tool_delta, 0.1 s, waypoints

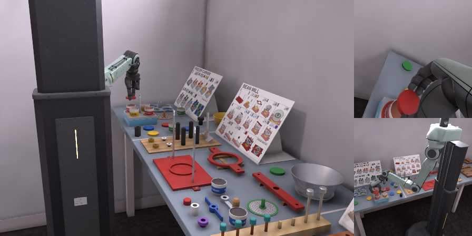R -258 453 1919, 0 100 0, -2 0 100, 53, tips 20 19 149, 31 91 150, 8 92 150, -13 50 72. Base. Camera 600, 1 29 96, 100 -2 0

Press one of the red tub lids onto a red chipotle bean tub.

R517552520500500500485t501505500i500498500m500497499r500500500 B500500500
